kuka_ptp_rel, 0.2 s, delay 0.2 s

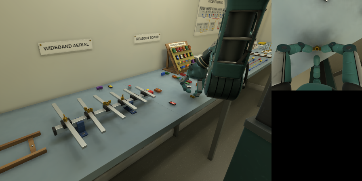R joints 46 -6 115 40 -100 109, 319 -143 21, 0 0 -100, -81 -58 0, 26, tips 0 -22 137, 19 11 137, -18 11 137. Torso joints 755. Base. Camera -196 384 368, 83 -34 -44, -38 -92 0

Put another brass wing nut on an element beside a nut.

PTP_REL {A1 0.06, A2 -0.22, A3 -0.96, A4 -0.07, A5 0.89, A6 -0.82}
GRIP(26.5)
